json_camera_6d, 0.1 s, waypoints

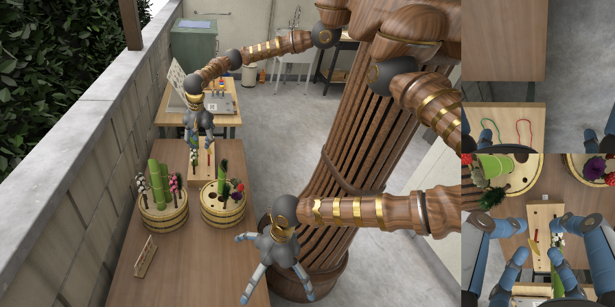R -135 -53 1146, 2 75 66, -71 -45 53, 53, tips 0 -36 179, 36 1 178, 0 36 179, -36 0 179. L 129 365 806, -5 78 62, 65 -44 61, 195, tips 0 136 159, 138 0 162, 0 -138 162, -138 0 162. Base. Camera 1004, 5 -79 -62
{"right": {"position": [-0.135, -0.053, 1.146], "rotation": [-0.701, 0.481, -0.526, -0.713, -0.455, 0.533], "gripper": 0.053, "thumb": [0.000, -0.036, 0.179], "index": [0.036, 0.001, 0.178], "middle": [0.000, 0.036, 0.179], "ring": [-0.036, 0.000, 0.179]}, "left": {"position": [0.129, 0.365, 0.806], "rotation": [-0.755, -0.434, 0.490, 0.653, -0.444, 0.613], "gripper": 0.195, "thumb": [0.000, 0.136, 0.159], "index": [0.138, 0.000, 0.162], "middle": [0.000, -0.138, 0.162], "ring": [-0.138, 0.000, 0.162]}, "base": [0.000, 0.000, 0.000]}

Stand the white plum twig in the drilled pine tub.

{"right": {"position": [-0.174, -0.076, 1.204], "rotation": [-0.699, 0.487, -0.524, -0.715, -0.457, 0.529], "gripper": 0.053, "thumb": [0.000, -0.036, 0.180], "index": [0.036, 0.001, 0.178], "middle": [0.000, 0.036, 0.179], "ring": [-0.035, 0.000, 0.179]}, "left": {"position": [0.129, 0.365, 0.806], "rotation": [-0.754, -0.435, 0.492, 0.655, -0.441, 0.613], "gripper": 0.195, "thumb": [0.000, 0.136, 0.159], "index": [0.138, 0.001, 0.162], "middle": [0.000, -0.138, 0.162], "ring": [-0.137, 0.000, 0.161]}, "base": [0.000, 0.000, 0.000]}
